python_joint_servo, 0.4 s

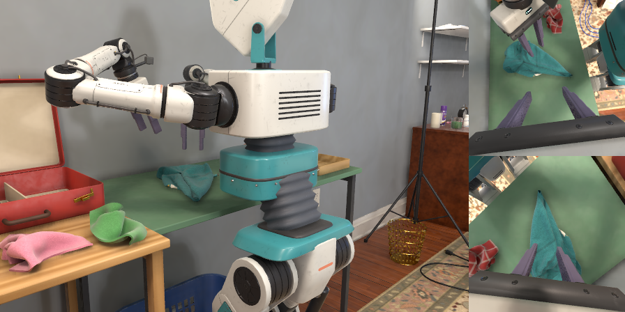R joints 93 16 -80 92 -85 98 -55, 438 -15 153, -2 5 -100, 75 67 2, 50. L joints 105 58 -81 109 -62 89 -33, 409 175 241, 1 -38 -92, -100 -3 0, 81. Torso joints 311. Base. Camera -757 835 421, 74 -65 -20, -66 -75 0
right.servo_j([1.614, 0.284, -1.390, 1.603, -1.490, 1.718, -0.966])
right.gripper.move(0.050)
left.servo_j([1.828, 1.009, -1.414, 1.903, -1.089, 1.549, -0.568])
left.gripper.move(0.081)
torso.move(0.311)
base.move(0.000, 0.000, 0.000)

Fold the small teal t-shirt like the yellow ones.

right.servo_j([1.571, 0.216, -1.460, 1.558, -1.576, 1.684, -1.204])
right.gripper.move(0.044)
